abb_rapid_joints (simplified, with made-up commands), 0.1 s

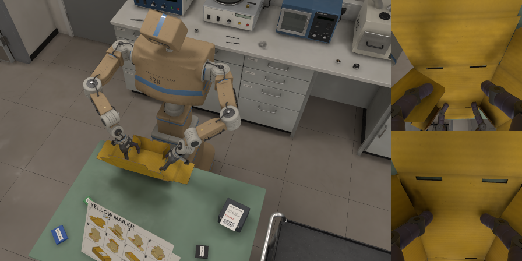R joints 87 11 -100 69 -62 11 -30, 448 -55 879, -1 34 -94, -100 -2 1, 66, tips 0 -41 146, 0 41 147. L joints 91 31 -106 88 -46 17 -28, 441 114 909, 1 -53 -85, 100 2 0, 66, tips 0 42 146, 0 -41 146. Torso joints 517. Base. Camera 1348 584 2506, -58 -19 -79, -32 95 1
T_ROB_R: MoveAbsJ [87.2,10.6,-99.5,69.5,-62.2,10.7,-30.2], v10, fine, tool0;
T_ROB_R: g_MoveTo 65.6;
T_ROB_R: Set_thumb [0.0,-41.5,146.0];
T_ROB_R: Set_index [0.0,40.8,146.6];
T_ROB_L: MoveAbsJ [91.4,31.4,-105.7,87.8,-46.3,17.4,-27.8], v10, fine, tool0;
T_ROB_L: g_MoveTo 66.1;
T_ROB_L: Set_thumb [0.0,41.9,145.9];
T_ROB_L: Set_index [0.0,-40.8,146.4];
Set_torso [516.8];
Set_base [0.0,0.0,0.0];

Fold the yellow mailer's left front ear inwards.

T_ROB_R: MoveAbsJ [86.3,10.4,-100.0,69.3,-61.4,9.8,-30.4], v50, fine, tool0;
T_ROB_R: g_MoveTo 69.8;
T_ROB_R: Set_thumb [0.0,-44.0,146.4];
T_ROB_R: Set_index [0.0,42.8,147.6];
T_ROB_L: MoveAbsJ [93.5,23.6,-105.9,87.6,-51.3,12.6,-21.1], v400, fine, tool0;
T_ROB_L: g_MoveTo 64.6;
T_ROB_L: Set_thumb [0.0,41.7,145.9];
T_ROB_L: Set_index [0.0,-39.1,146.4];
